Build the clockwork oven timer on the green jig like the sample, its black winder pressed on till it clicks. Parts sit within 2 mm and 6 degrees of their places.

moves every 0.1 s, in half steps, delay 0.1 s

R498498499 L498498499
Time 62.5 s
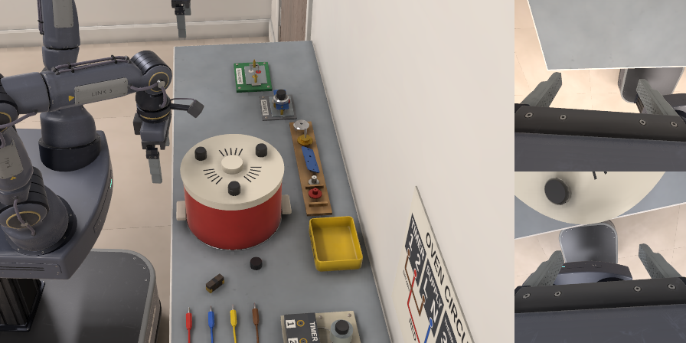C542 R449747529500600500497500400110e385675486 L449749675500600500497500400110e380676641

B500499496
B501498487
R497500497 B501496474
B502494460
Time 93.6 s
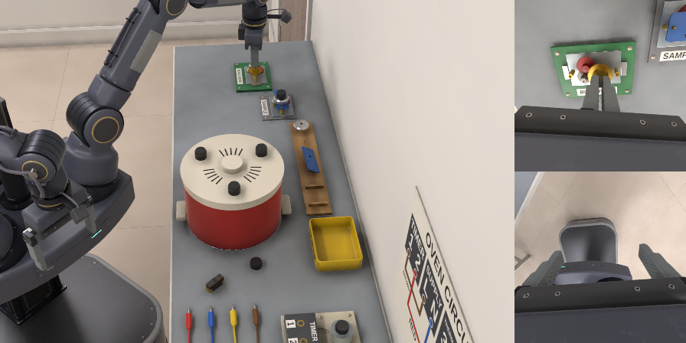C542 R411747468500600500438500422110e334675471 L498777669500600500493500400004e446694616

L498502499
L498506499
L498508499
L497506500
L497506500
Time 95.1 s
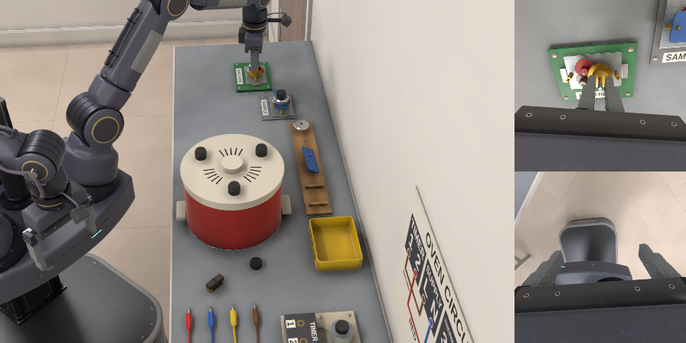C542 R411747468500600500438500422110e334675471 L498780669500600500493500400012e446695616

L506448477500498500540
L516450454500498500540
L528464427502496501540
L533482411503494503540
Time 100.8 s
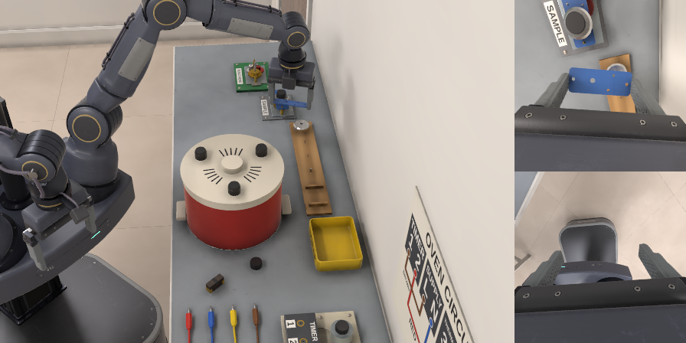C542 R411747467500600500438500422110e334675471 L521771617500599511600500493087e449687594

L467498589514416501500
L465498588515416504500
L463496588513416506500
L464496586512416507500
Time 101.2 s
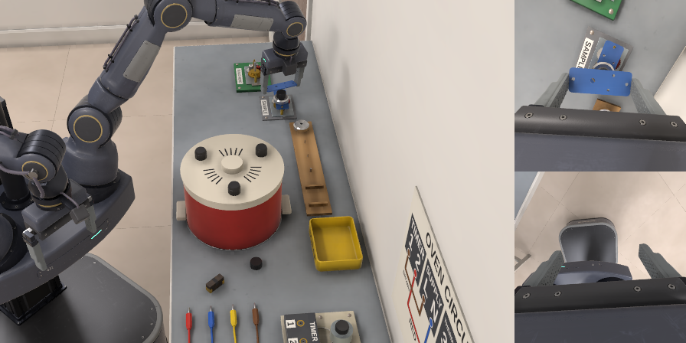C542 R411747467500600500438500422110e334675471 L514771636489598517586501551087e454690594

L463496591511416509500
L463498591508416509500
L462498592507418511500
L463500588504424511500
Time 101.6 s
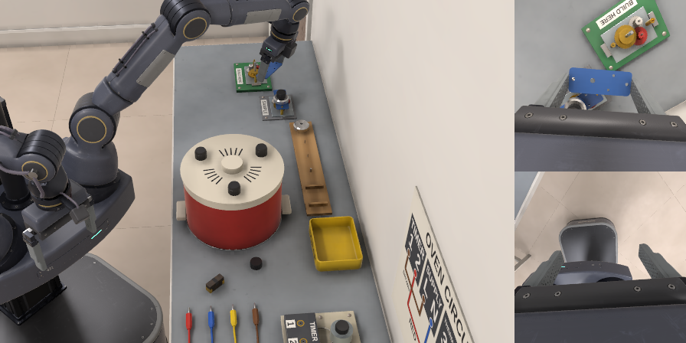C542 R411747468500600500438500422110e334675471 L507770655473596512540500592087e463702601

L463504578502436510500
L467510563501448508500
L476514540501466506500
L481518521500478503500
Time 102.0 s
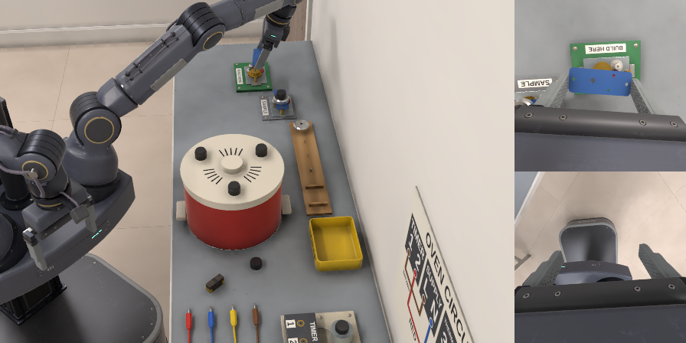C542 R411747468500600500438500422110e334675471 L500772670463593499497500600087e467716614

L489512507
hold
hold
hold
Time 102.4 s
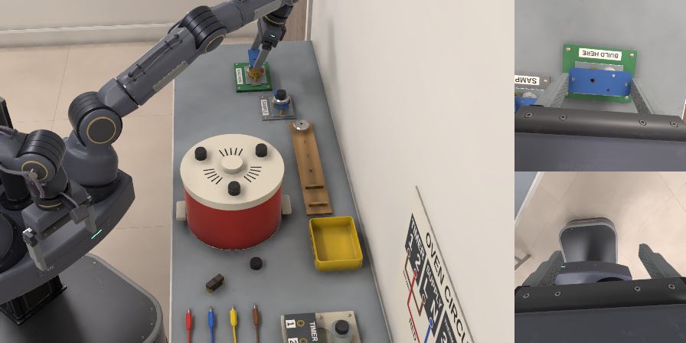C542 R411747467500600500438500422110e334675471 L498774671463593497491500600087e467717616

L498502499
L498504499502500501500
L498506499
L500508500
L497512500
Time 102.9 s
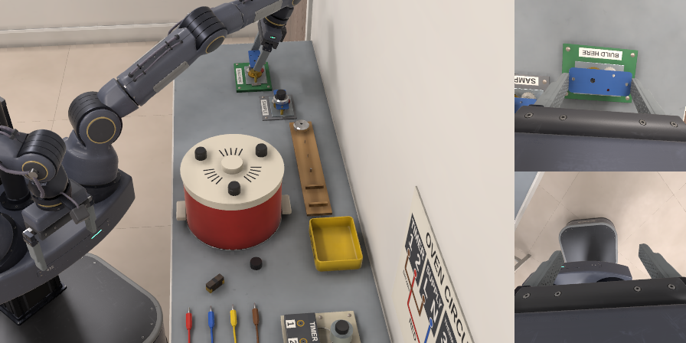C542 R411747468500600500438500422110e334675471 L498776671462593498491499600087e468717615

L497514500
L498514499
L498514499
L497512500
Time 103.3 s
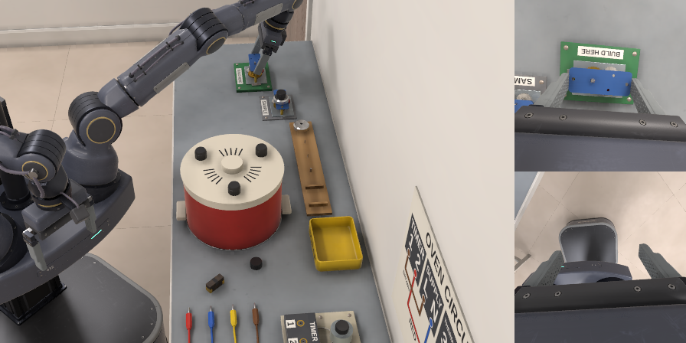C542 R411747468500600500438500422110e334675471 L499779671462593497491499600087e468718615

L497510500
L497506500
L498506499
L498506499
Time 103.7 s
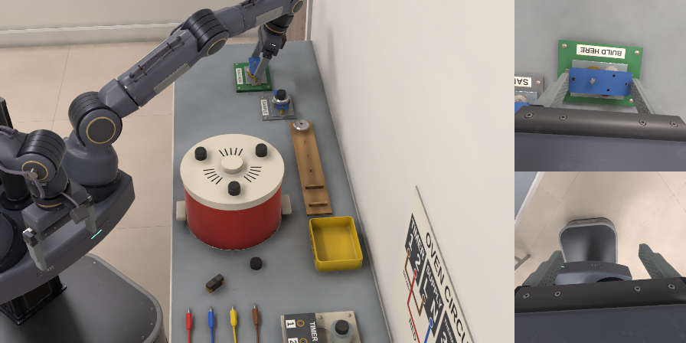C542 R411747468500600500438500422110e334675471 L499781671462593498491499600087e468718615

L497506500
L497506500
L498504499500500500500
L498500499
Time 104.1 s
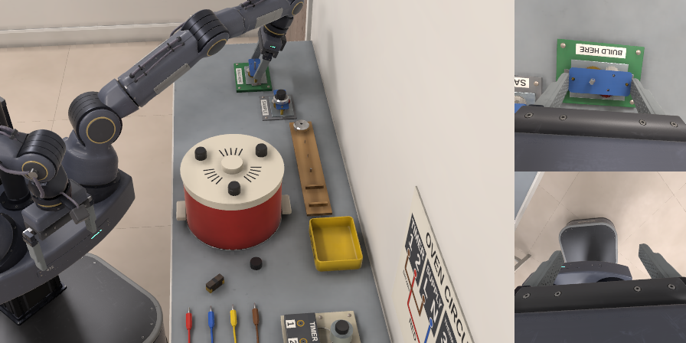C542 R411747468500600500438500422110e334675471 L498783671462593497491499600087e469719615

hold
hold
L497498500500500500510
L497498500500500500508
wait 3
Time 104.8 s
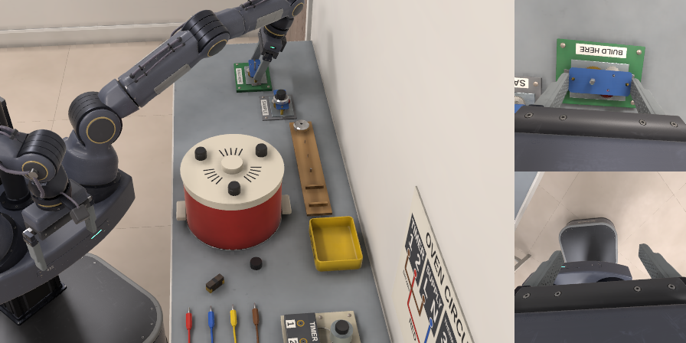C542 R411747468500600500438500422110e334675471 L498783671462592497491499600094e469719615

hold
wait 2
L498478499
L498458499500502500460
L501436493500510497460
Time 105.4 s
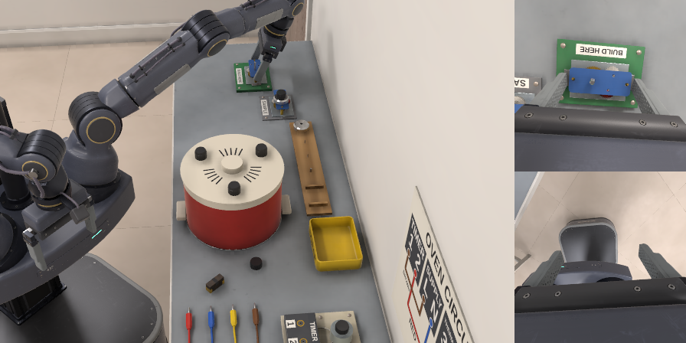C542 R411747468500600500438500422110e334675471 L499781671462592498491499600095e468718615

L508430481501520496460
L522446456499544492500
L534470435498570490500
L539488423496582489472
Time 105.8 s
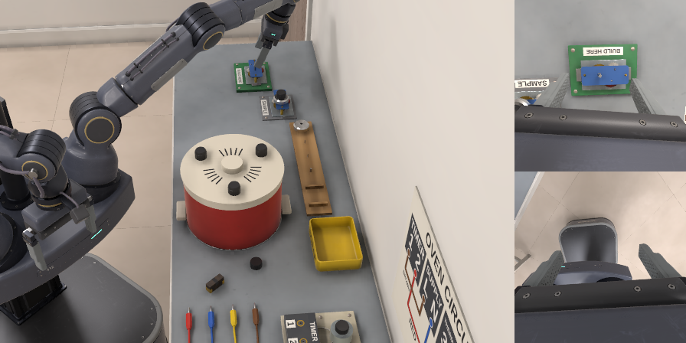C542 R411747468500600500438500422110e334675471 L502769665466594505515500599073e465706605

L539494423494584488500
L536498429493582489500
L539500429490584490500
L536500429489582491500
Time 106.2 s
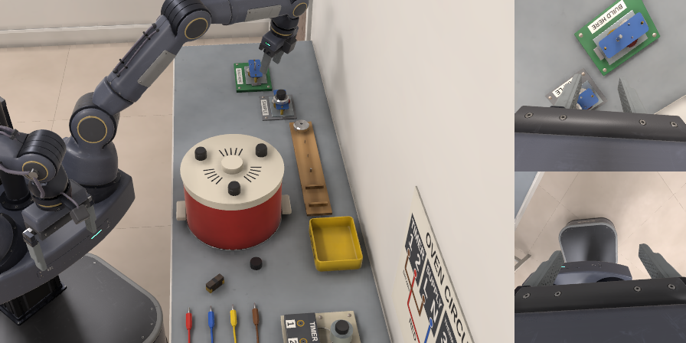C542 R411747467500600500438500422110e334675471 L511768650481597518569500573053e457694596

L536498426488584493500
L535498428487584494500
L535498428487582497500
L535498425486584499500
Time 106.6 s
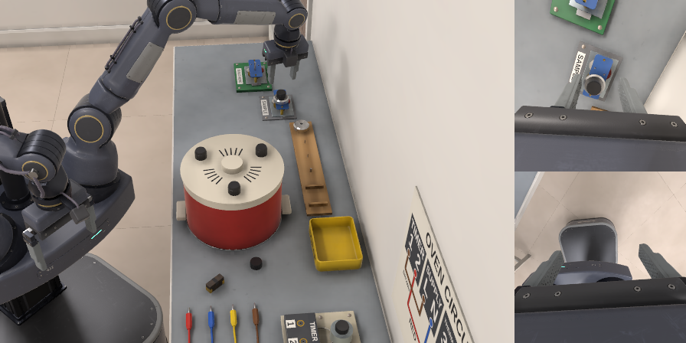C542 R411747467500600500438500422110e334675471 L519769635496599516598500521053e452689595

L534498422487584500500
L533506421486584502500
L530516424486580504500e518514507
L524532438488574506500
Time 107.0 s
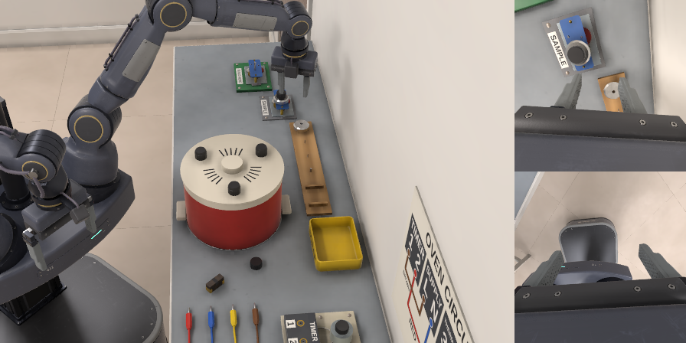C542 R411747467500600500438500422110e334675471 L526770618503600506592500461053e453690595

L514546457493562505500
L507546475495542503500
L500534490496524502500
L498516499497510500500
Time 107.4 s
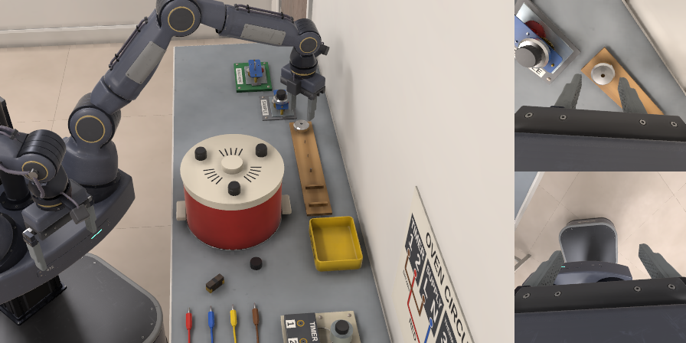C542 R411747467500600500438500422110e334675471 L530779611500600500570500429053e457694596

L497506500500504500500
hold
hold
L497512497500500500500
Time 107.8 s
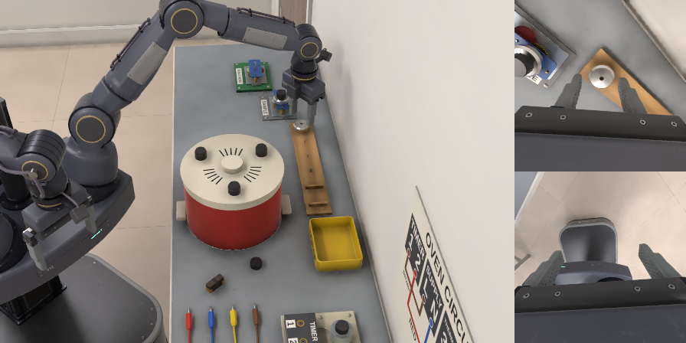C542 R411747468500600500438500422110e334675471 L530780610500600500568500427053e458694596

L498526493
L498530493
L497522497
L497512500
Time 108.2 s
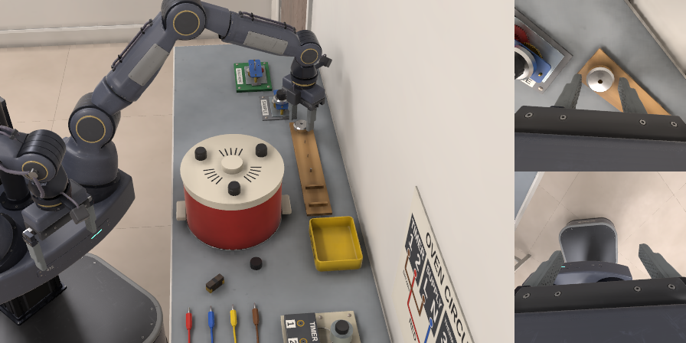C542 R411747467500600500438500422110e334675471 L530785609500600500568500427053e459695596

hold
hold
L497496500500500500484
hold
hold
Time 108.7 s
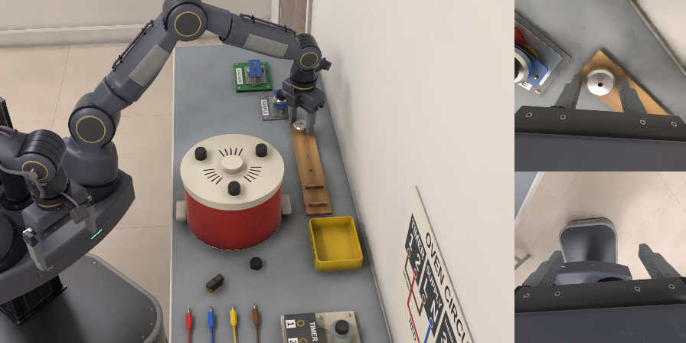C542 R411747468500600500438500422110e334675471 L530786610500600500568500427053e459696596

hold
L498498499
hold
hold
L497498500500500500495
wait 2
L497480500
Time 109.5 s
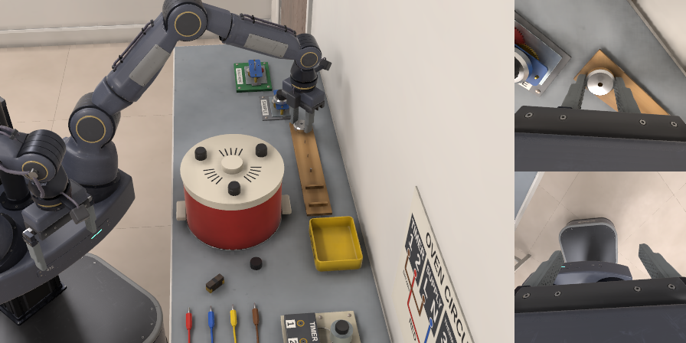C542 R411747468500600500438500422110e334675471 L530786609500600500568500427041e459696596

L497462500
L495438506
L488428518
L474434546
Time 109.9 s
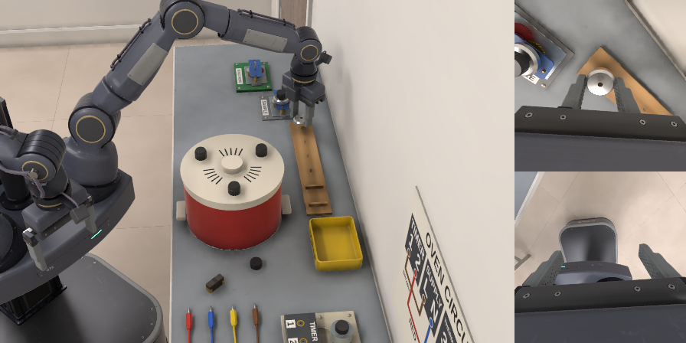C542 R411747468500600500438500422110e334675471 L529780610500600500568500427041e457694596

L460448573
L451470589
L449488592
L448496594500498500500
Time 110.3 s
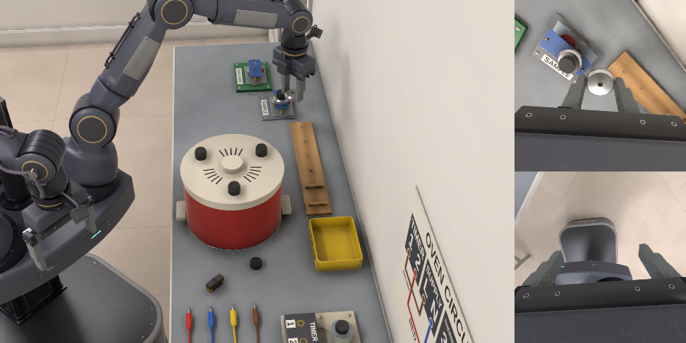C542 R411747468500600500438500422110e334675471 L521769626500600500568500427041e449689601

L448496597
L447498598
L446498595
L449496592
